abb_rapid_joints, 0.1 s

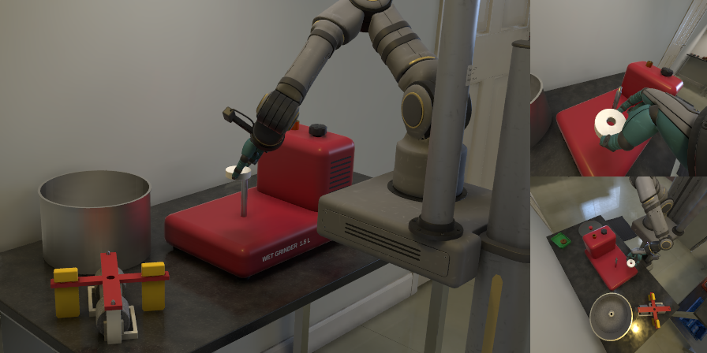R joints 20 49 74 134 81 -87 6, 390 172 221, 45 22 -87, 43 -90 0, 30, tips 13 10 104, 12 67 105, 5 38 52. Torso joints 588. Base. Camera -679 1227 731, 65 -69 -33, -72 -70 4
MoveAbsJ [19.9,49.1,74.2,133.6,81.2,-87.3,6.1], vmax, fine, tool0;
g_MoveTo 29.9;
Set_thumb [12.5,10.0,104.4];
Set_index [12.4,67.0,105.2];
Set_middle [5.1,37.8,52.3];
Set_torso [587.7];
Set_base [0.0,0.0,0.0];

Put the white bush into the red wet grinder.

MoveAbsJ [27.8,45.5,79.9,132.2,89.8,-90.5,6.2], vmax, fine, tool0;
g_MoveTo 14.5;
Set_thumb [13.7,32.0,100.5];
Set_index [14.7,45.8,101.1];
Set_middle [5.1,37.8,52.2];
Set_base [0.0,0.1,0.0];
